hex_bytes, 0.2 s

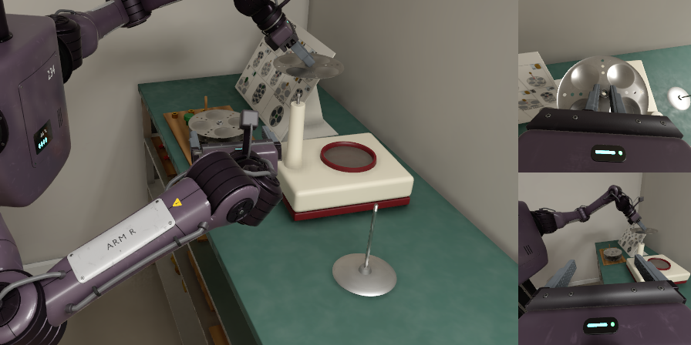R -30 470 879, -18 9 98, 98 -2 18, 110. L 141 523 1397, 70 71 5, 8 0 -100, 18. Base. Camera 837, 2 52 85, 100 -4 0

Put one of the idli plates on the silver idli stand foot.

8008008008008008000009779E681A7218008E7FF5800800800
